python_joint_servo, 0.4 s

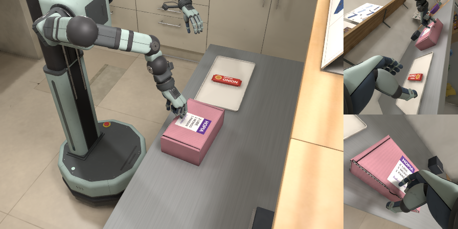R joints 119 30 47 98 54 7 -12, 553 -213 921, -16 3 -99, 96 -23 -16, 31, tips 12 8 105, 13 68 105, 5 36 62, -9 34 55. L joints 136 91 40 128 25 -2 -94, 456 241 993, 32 -28 -90, -68 59 -43, 62, tips 13 -2 105, 18 -76 105, 3 -77 105, -11 -77 102. Torso joints 730. Base. Camera 893 -1061 1779, -28 67 -69, 93 38 -1
right.servo_j([2.077, 0.531, 0.814, 1.711, 0.941, 0.115, -0.214])
right.gripper.move(0.031)
right.move_thumb(0.012, 0.008, 0.105)
right.move_index(0.013, 0.068, 0.105)
right.move_middle(0.005, 0.036, 0.062)
right.move_ring(-0.009, 0.034, 0.055)
left.servo_j([2.374, 1.583, 0.701, 2.232, 0.440, -0.036, -1.644])
left.gripper.move(0.062)
left.move_thumb(0.013, -0.002, 0.105)
left.move_index(0.018, -0.076, 0.105)
left.move_middle(0.003, -0.077, 0.105)
left.move_ring(-0.011, -0.077, 0.102)
torso.move(0.730)
base.move(0.000, 0.000, 0.000)

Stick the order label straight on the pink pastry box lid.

right.servo_j([2.035, 0.430, 0.827, 1.593, 0.937, 0.060, -0.207])
right.move_index(0.012, 0.068, 0.105)
left.servo_j([2.372, 1.575, 0.698, 2.228, 0.433, -0.035, -1.641])
left.move_index(0.018, -0.077, 0.105)
